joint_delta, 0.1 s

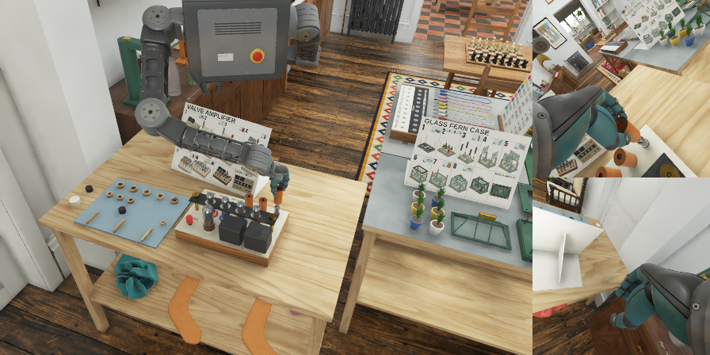R joints 44 22 -73 99 68 -62 -36, 378 76 1054, 0 -1 -100, -17 99 -1, 34, tips 15 22 125, 24 72 126, 7 71 126, -10 40 66. L joints -52 12 -95 78 -91 -68 78, -306 -110 1002, -1 -1 -100, -71 70 -1, 24, tips 15 -27 124, 24 -67 125, 6 -66 125, -11 -43 56. Torso joints 600. Base. Camera -1348 141 1936, 76 -15 -63, -17 -98 3

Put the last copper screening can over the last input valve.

Rt500499500i500500500m500500500r500500500 L500502501502503503501485t502481495i499511497m500508497r500501500
